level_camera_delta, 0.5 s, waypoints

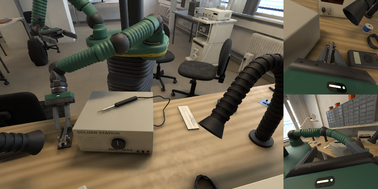R -409 231 825, 84 7 -54, -54 -2 -84, 110. L -352 497 458, 17 69 -71, -97 0 -23, 32. Base. Camera 1288, -1 59 81, 100 1 0

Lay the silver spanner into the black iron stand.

R500500500500500500500 L488413549500500501532 B500500500
